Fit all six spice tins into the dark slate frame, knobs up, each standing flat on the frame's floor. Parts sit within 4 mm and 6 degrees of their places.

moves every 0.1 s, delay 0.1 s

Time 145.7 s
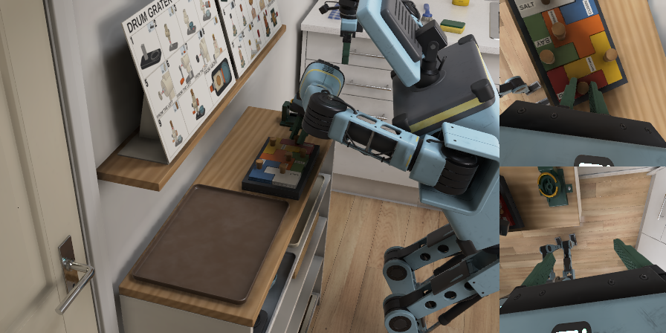C532 R579692727499600501517499599110e631674772 L538735667464589471437501578035e550682606

hold
hold
Le498509500
Re500500500 Le497516500
L501498501e498514500
L504490504e502500504
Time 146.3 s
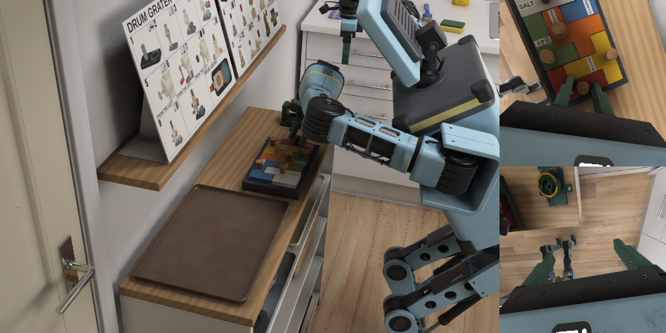C532 R579692727499600501517499599110e631674772 L538735667465589471437501578035e549687606

L506485505e504495507
L504489503e502498503
hold
L500500500
hold
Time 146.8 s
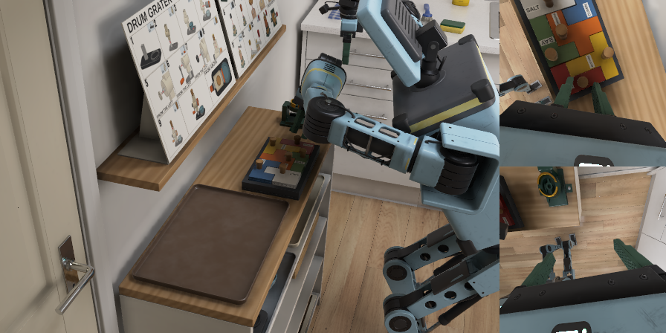C532 R579692727499600501517499599110e631674772 L540731668465589471437501578035e550686607

hold
L500498499
L498490493e500483494
L497480486e500467486
L497471474e499458474
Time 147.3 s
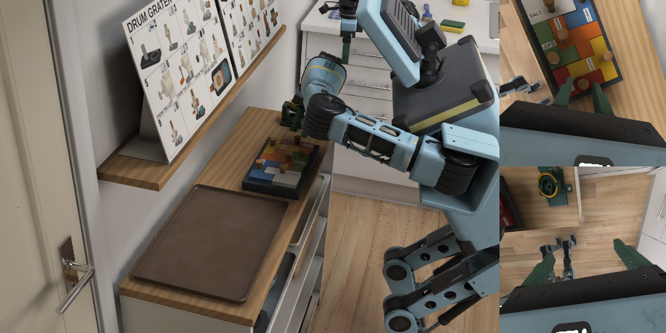C532 R579692727499600501517499599110e631674772 L540726665464589471438501578035e550679604

L497468464500500500500e501452465
L497471457e504452458
L498474454e505460455
L500481456e502476456
L500487461
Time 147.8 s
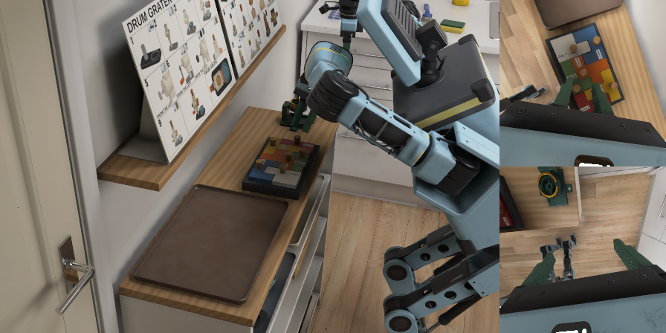C532 R580692727499600501517499599110e631674772 L539712643463589471438500578035e551657582

L500493477
hold
hold
hold
hold
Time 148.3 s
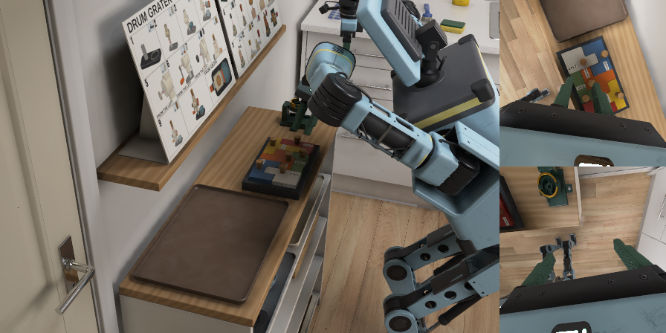C532 R580692727499600501517499599110e631674772 L539710637464589471438500578035e551656576

hold
hold
L500500500
hold
hold
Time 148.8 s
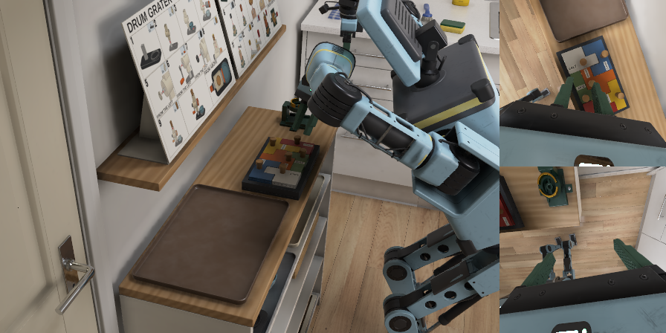C532 R579692727499600501517499599110e631674772 L539710637464589471438500578035e551656576

hold
hold
hold
hold
hold
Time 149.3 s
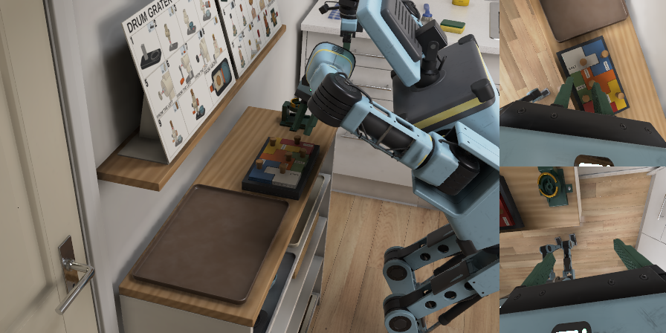C532 R579692727499600501517499599110e631674772 L539710637464589471438500578035e551656576

done
